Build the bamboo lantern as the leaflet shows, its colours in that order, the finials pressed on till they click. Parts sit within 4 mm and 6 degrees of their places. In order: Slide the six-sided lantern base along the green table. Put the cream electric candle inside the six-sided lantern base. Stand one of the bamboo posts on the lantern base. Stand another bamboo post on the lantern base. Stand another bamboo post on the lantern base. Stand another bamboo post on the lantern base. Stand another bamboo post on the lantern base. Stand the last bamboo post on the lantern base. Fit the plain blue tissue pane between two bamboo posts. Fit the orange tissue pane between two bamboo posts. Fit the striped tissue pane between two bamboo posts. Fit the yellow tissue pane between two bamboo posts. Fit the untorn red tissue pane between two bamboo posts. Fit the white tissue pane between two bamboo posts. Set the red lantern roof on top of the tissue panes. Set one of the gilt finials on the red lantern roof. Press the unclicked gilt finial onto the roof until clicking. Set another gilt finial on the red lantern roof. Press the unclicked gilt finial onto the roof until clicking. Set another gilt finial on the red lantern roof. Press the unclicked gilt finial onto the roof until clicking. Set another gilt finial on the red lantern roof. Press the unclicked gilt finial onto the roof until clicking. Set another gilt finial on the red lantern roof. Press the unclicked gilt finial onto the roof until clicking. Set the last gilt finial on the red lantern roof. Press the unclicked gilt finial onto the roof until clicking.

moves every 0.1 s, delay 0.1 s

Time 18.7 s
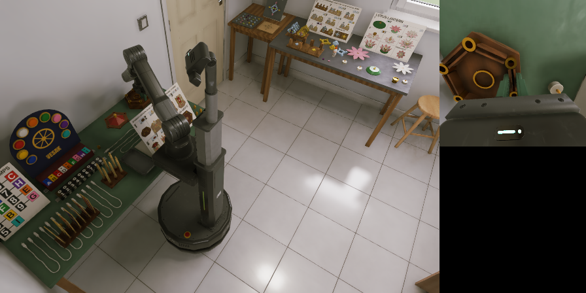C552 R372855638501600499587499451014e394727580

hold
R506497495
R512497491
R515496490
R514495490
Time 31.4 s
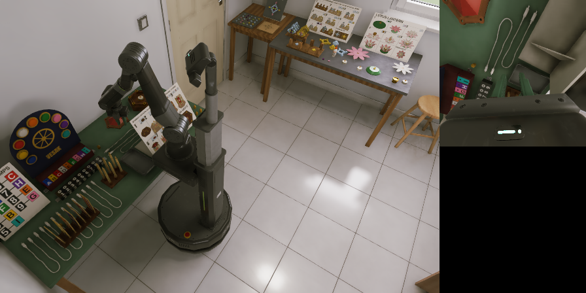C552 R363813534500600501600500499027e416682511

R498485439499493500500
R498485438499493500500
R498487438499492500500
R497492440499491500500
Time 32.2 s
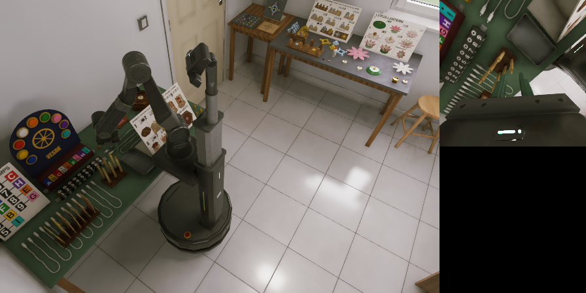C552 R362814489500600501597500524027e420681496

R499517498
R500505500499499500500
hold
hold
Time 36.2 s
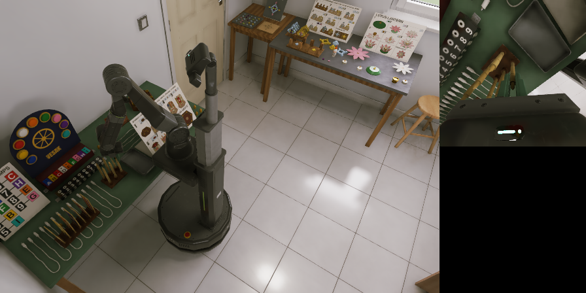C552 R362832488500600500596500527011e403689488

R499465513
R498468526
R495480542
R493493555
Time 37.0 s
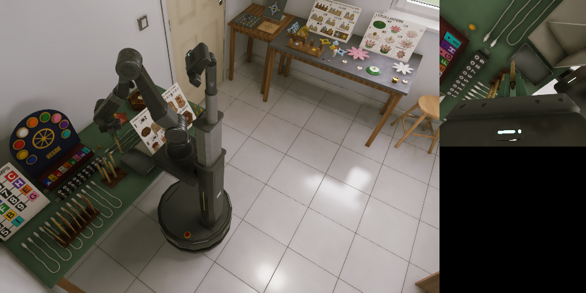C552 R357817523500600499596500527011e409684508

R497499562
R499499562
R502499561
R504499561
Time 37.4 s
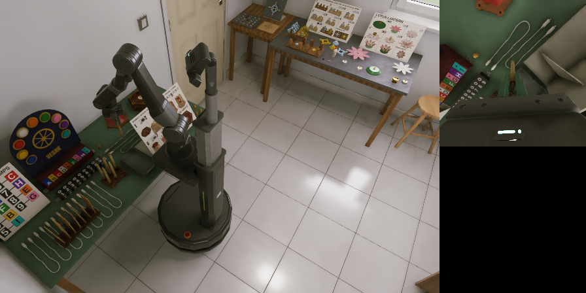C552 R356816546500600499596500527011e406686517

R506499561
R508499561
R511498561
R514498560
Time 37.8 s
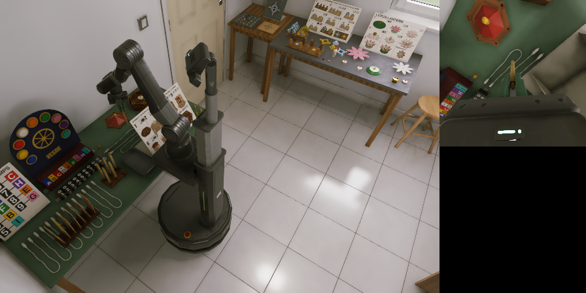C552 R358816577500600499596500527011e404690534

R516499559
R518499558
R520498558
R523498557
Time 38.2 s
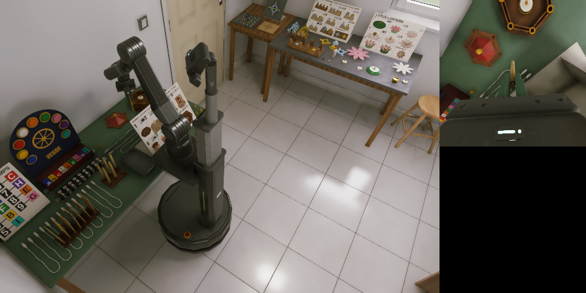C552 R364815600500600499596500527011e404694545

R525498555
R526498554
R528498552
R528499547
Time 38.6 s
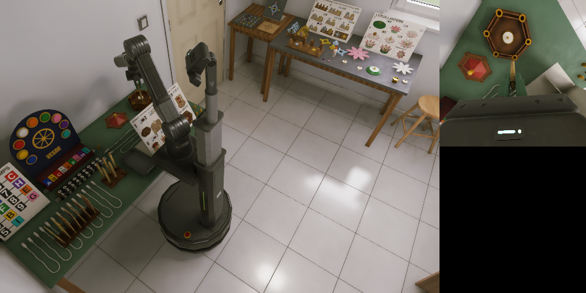C552 R376814628500600500596500527011e408701562

R521505533
R512511519
R505508508
R501502501
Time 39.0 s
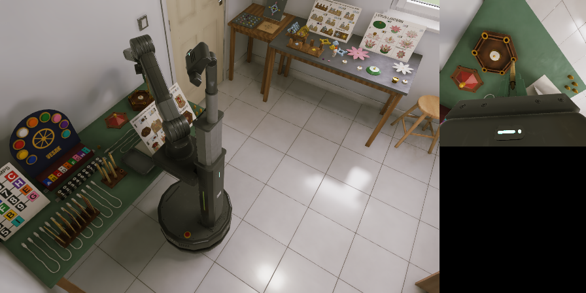C552 R384817641500600500596500527011e409705569

hold
R500499498
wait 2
R500499498
R500499497
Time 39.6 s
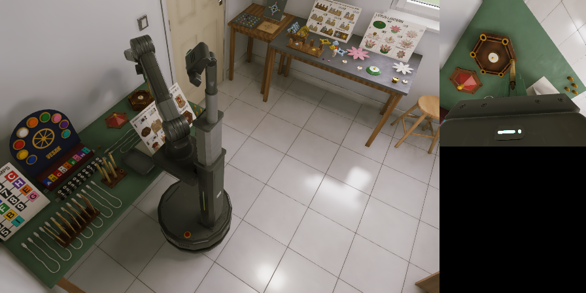C552 R384818642500600500596500527011e409706570

hold
hold
R500499498
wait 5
R500504499
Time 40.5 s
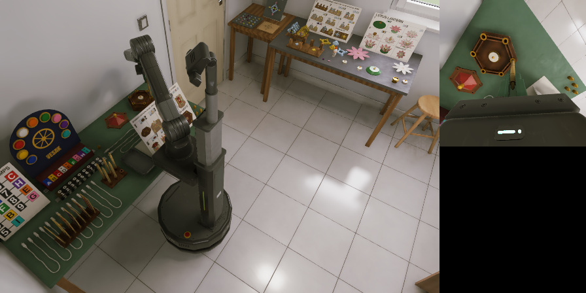C552 R384818641500600500596500527011e409706569

R499509499
R499511499
R500510499
R501511499
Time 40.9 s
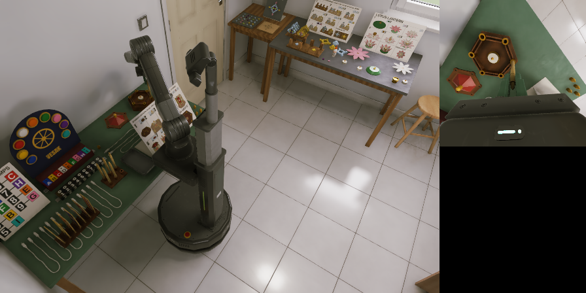C552 R384822642500600500596500527011e408707571

R501510499
R500505499
hold
R500499498
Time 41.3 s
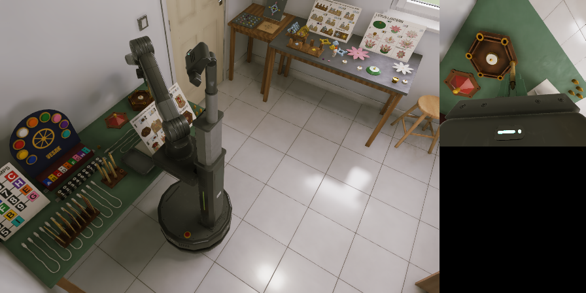C552 R384825642500600500596500527011e407709573

hold
R500499499500500500513
hold
hold
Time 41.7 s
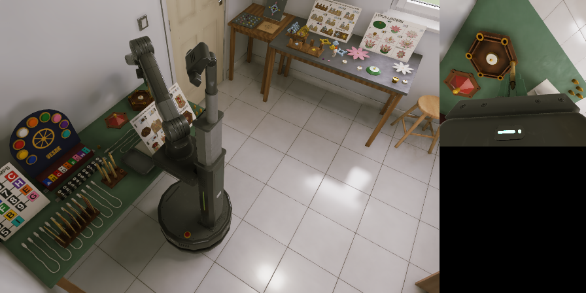C552 R384825642500600500596500527013e407709572

hold
hold
hold
R501492499
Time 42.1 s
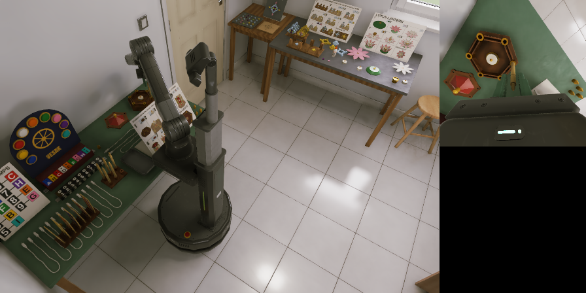C552 R384825642500600500596500527024e407709573

R501483499
R500474498
R499468496500500500503
R497465486
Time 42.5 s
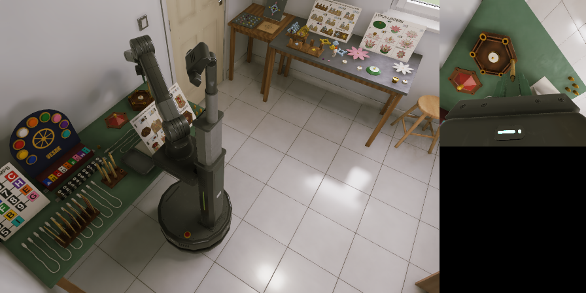C552 R384817641500600500596500527024e409706570

R494469472
R491482455
R488496442
R486502437
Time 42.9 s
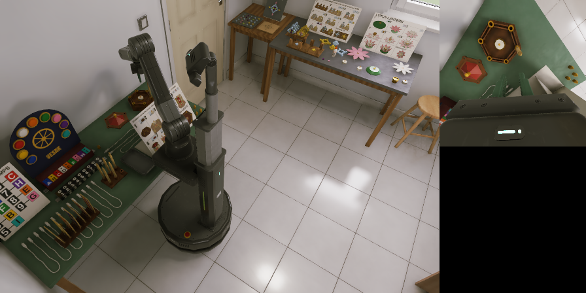C552 R380807623500600500596500527027e412695554

R486502437
R486502437
R486502437
R487502437
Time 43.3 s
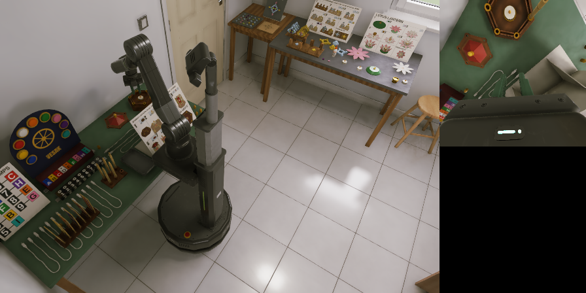C552 R373808595500600501596500527027e413688538

R487502437
R487502438
R486502438
R486502437
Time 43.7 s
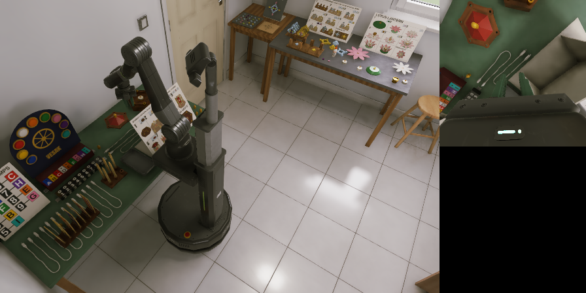C552 R368809571500600501596499527027e414684528

R486503437
R486503438
R486502438
R486502438
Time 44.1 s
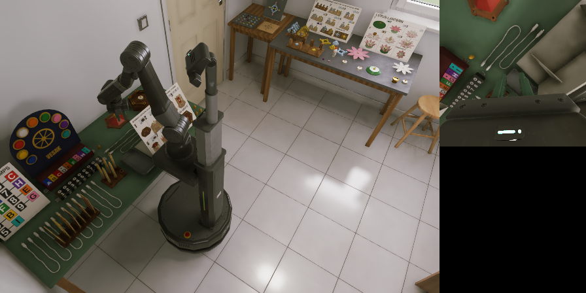C552 R362811543501600501596499527027e415682515

R486502438
R485502438
R485503438
R486505440
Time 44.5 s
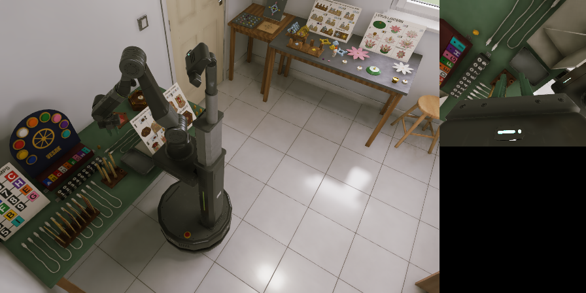C552 R356812515500600501596499527027e415682505

R487509445
R491517463
R495522481
R498515494
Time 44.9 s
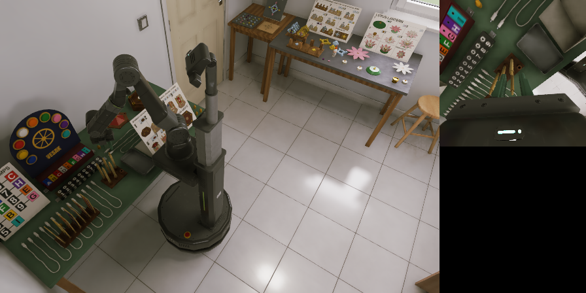C552 R352818495500600501596499527027e409685496

R499505499
hold
hold
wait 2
R501500502
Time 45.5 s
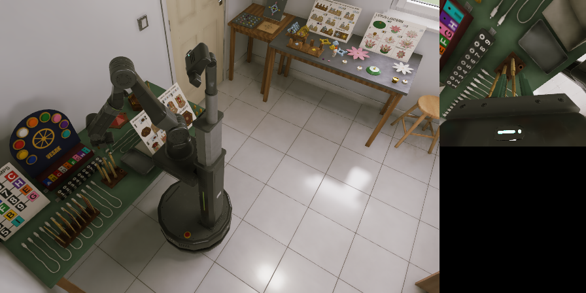C552 R351820494500600500596500527027e405686494

hold
hold
hold
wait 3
R501511501
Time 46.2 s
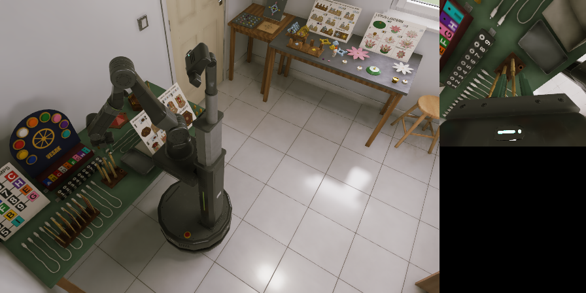C552 R351821495500600500596500527027e405686494

R501523501
R501527501
R501525501
R502515501
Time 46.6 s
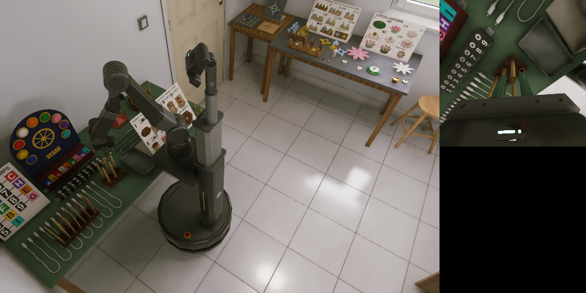C552 R351830495500600500596500527027e398690492

hold
R501499501
R501499501500500501473
hold
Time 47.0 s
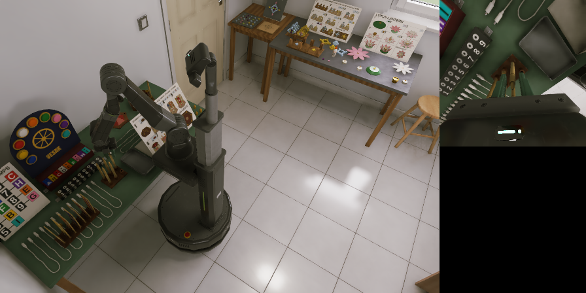C552 R352833495500600500596500527027e395692491

hold
hold
hold
hold
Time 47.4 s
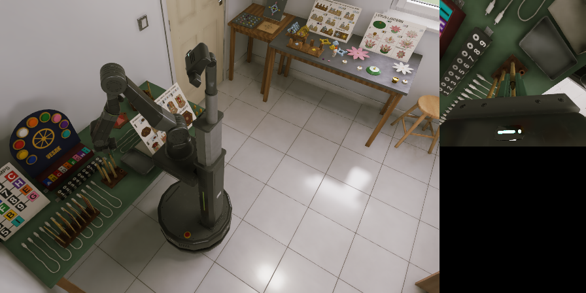C552 R352833495500600500596500527011e395692491

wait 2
R500485500
R501470502
R504465513
R505468527
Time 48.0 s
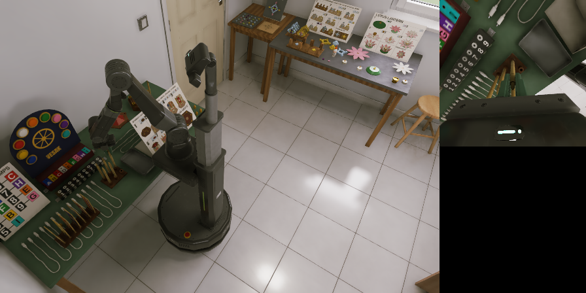C552 R352824496499600500596501527011e401689493

R507480544
R509493557
R509498563
R509498563
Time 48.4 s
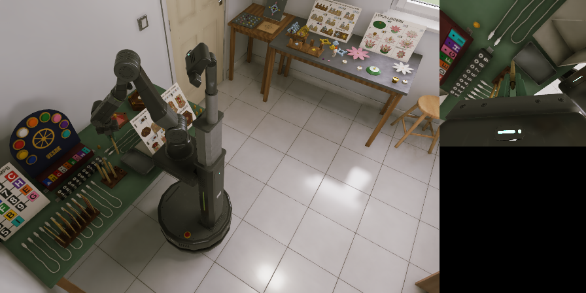C552 R355817520499600499596501527011e409684506

R510499563
R510499563
R510499563
R510498563
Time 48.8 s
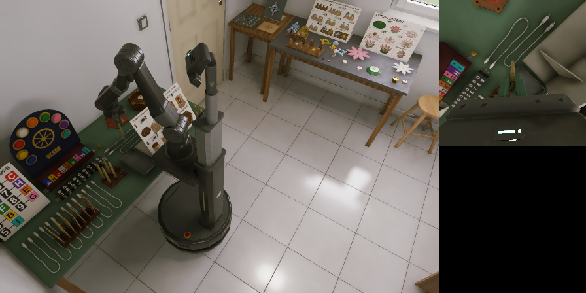C552 R358816544499600499596501527011e408684515

R510498563
R509499563
R509499563
R510499563
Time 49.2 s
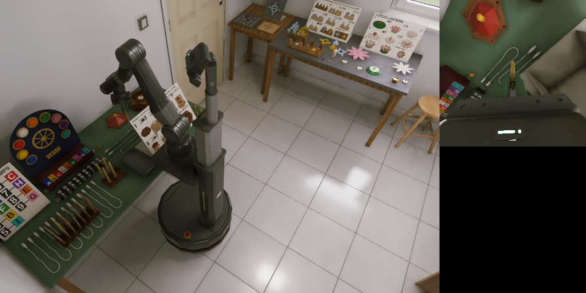C552 R362816572499600499596501527011e407687528

R510498562
R509498562
R509499563
R510499563
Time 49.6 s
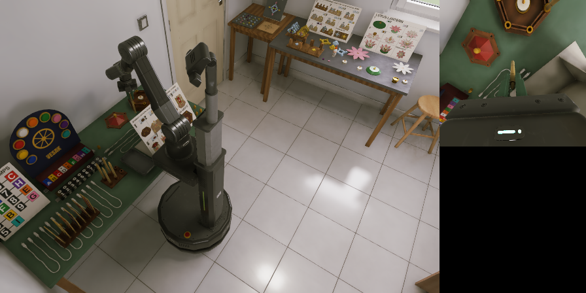C552 R367815604499600499596501527011e405694547

R510498562
R509498561
R509498561
R509498561
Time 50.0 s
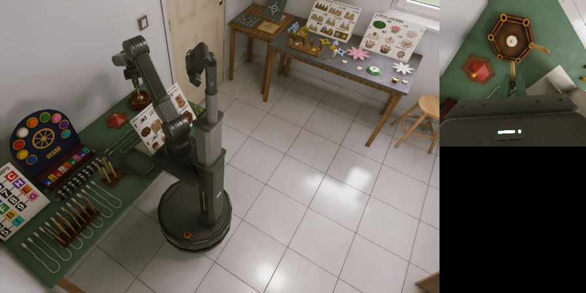C552 R370814628500600499596501527011e404700559

R509498560
R509500555
R507506540
R504511524
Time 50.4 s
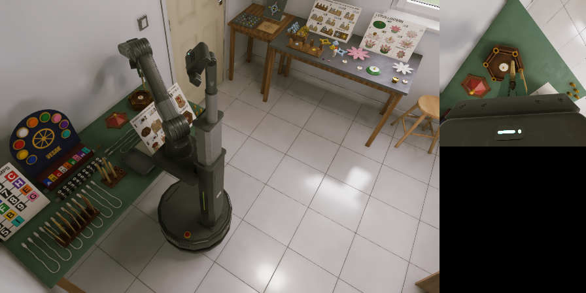C552 R374815654500600499596501527011e404713575

R502507510
R500502501
hold
R500499498
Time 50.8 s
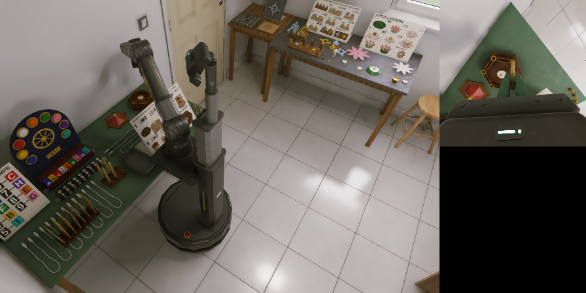C552 R375818658499600500596501527011e404718580

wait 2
R500498498
R499498497
hold
R500499498
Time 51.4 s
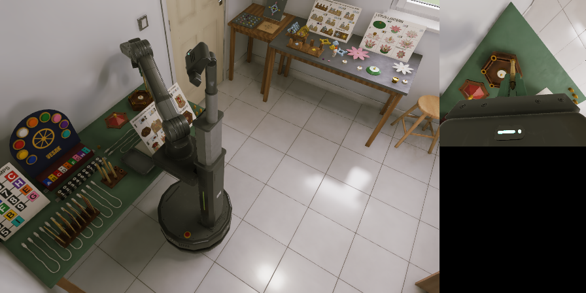C552 R374817658499600500596501527011e404718579

hold
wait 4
R501504498
R501509498
R501511499
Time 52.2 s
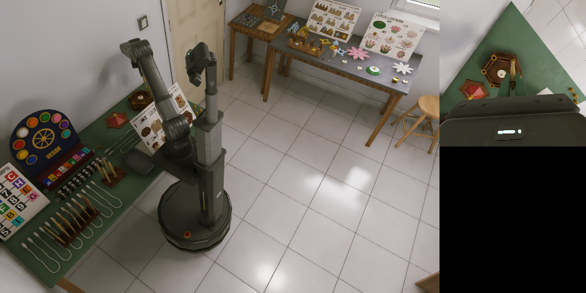C552 R374818658499600500596501527011e403718580

R501511499
R500511498
R500510498
R500506498
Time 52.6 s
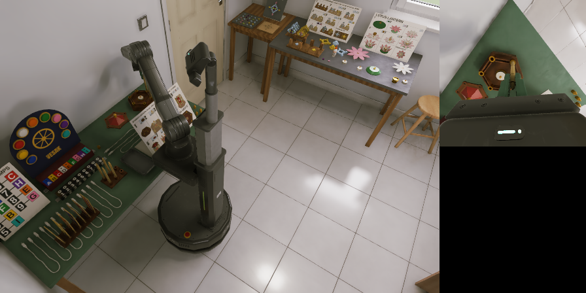C552 R375824658499600500596501527011e403720581

hold
hold
R500499499500500500514
hold
hold
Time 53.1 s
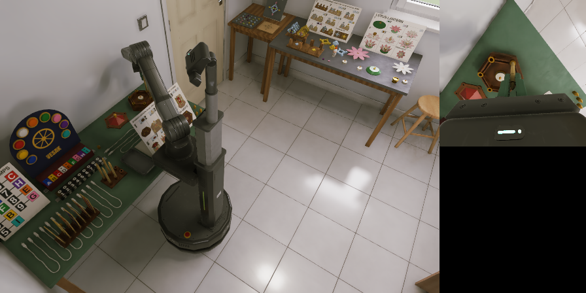C552 R374825658500600500596500527012e402721581

hold
hold
hold
R501491499
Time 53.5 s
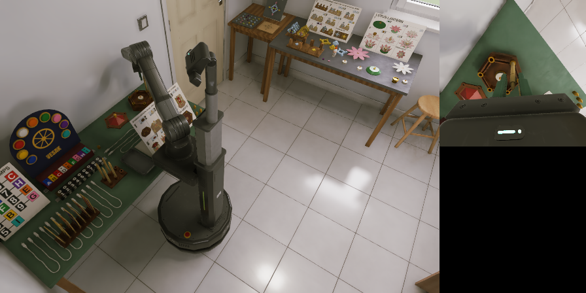C552 R374825658500600500596500527025e402721581

R500483499
R500474498
R500468496500500500503
R498465486
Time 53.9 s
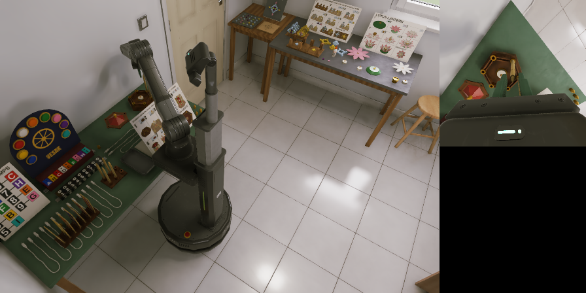C552 R374817658500600500596500527025e403718580

R496468473
R493481456
R490495443
R489501438
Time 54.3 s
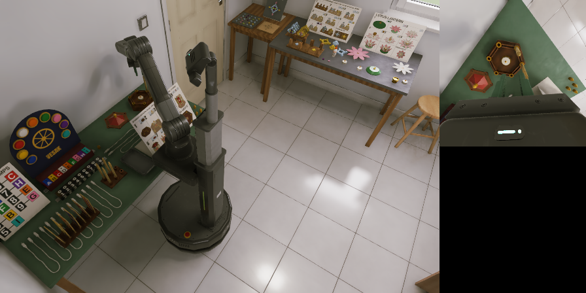C552 R371807640500600500596500527028e406704565

R490502437
R490502437
R490501438
R490501438
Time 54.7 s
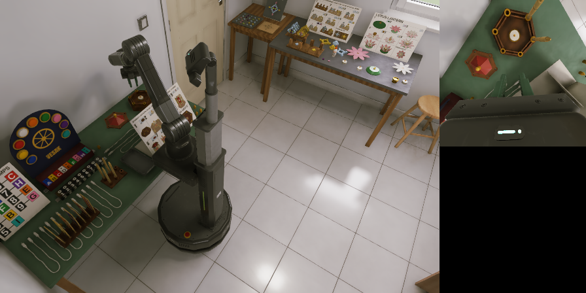C552 R367808615500600500596500527028e406696552

R490502438
R490502438
R490502438
R490501438
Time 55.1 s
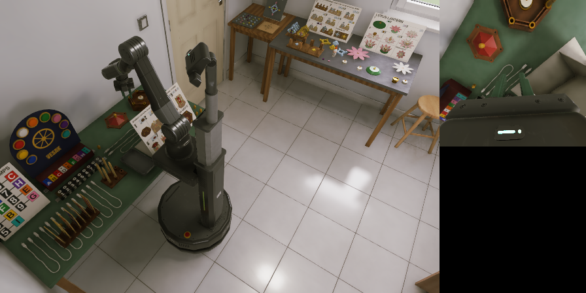C552 R363809588500600501596500527028e408689537

R490501438
R490502438
R489502438
R489502438
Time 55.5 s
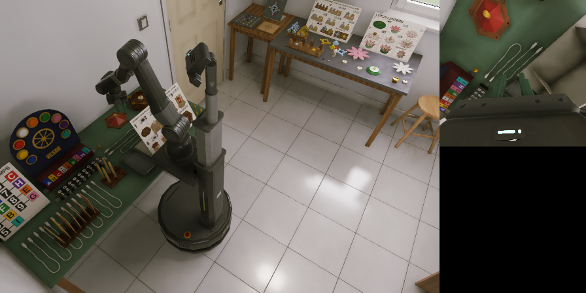C552 R357810557500600501596500527028e410684520

R490501439
R490501439
R489502438
R489502438
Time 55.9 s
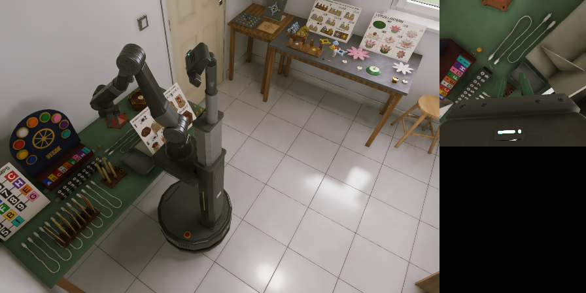C552 R354811533500600501596500527028e411683512

R489502439
R489502439
R489502439
R489504441499500500500
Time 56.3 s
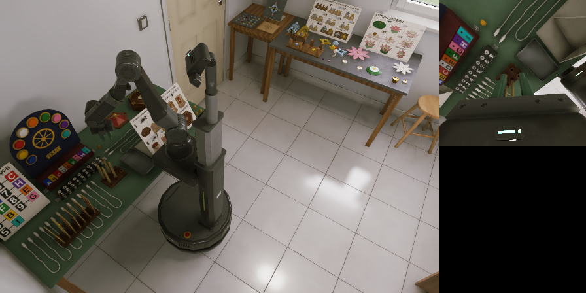C552 R349812502500600501596500527028e410684498

R490508447
R493516464
R496522482
R498515494
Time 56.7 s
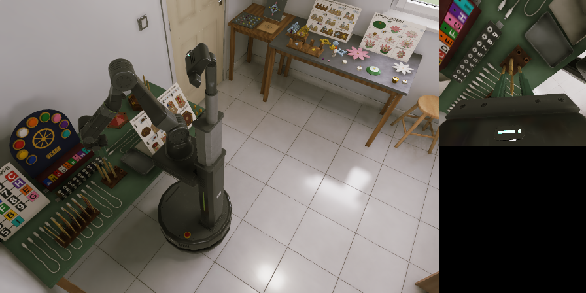C552 R346819485500600501596500527028e403688490

hold
hold
R500500501
hold
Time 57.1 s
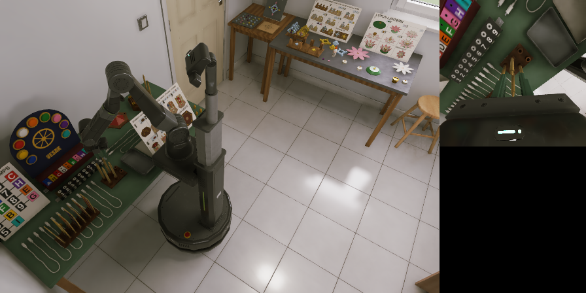C552 R345820485500600500596500527028e402688489

hold
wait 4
R501500502
hold
hold
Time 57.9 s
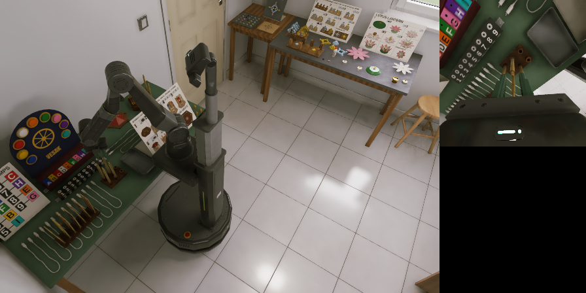C552 R345821485500600500596500527028e402688489

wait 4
R501511501
R501523501
R500527501
R500525500
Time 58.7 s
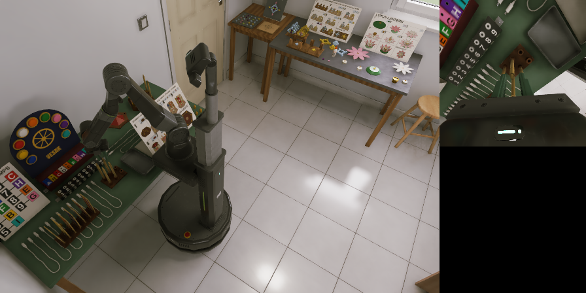C552 R345826485500600500596500527028e398691488

R501515500
hold
R501499501
R501499501500500500473
